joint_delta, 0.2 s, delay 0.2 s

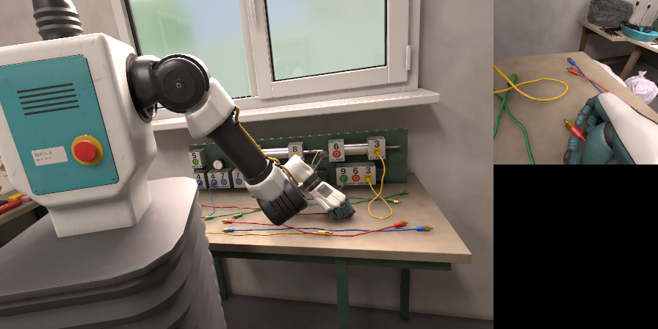R joints 6 30 76 -9 -103 157, 306 -579 -3, 17 -40 -90, -92 -40 0, 8, tips 18 30 106, 18 62 108, 7 44 74, -10 41 65, -21 39 59. Torso joints 335. Base. Camera -532 -271 478, 96 -1 -29, -6 -99 -14

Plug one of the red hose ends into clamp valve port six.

R500500499499500500492t501508496i501491496m500500498r500500499l500500499 B500500500
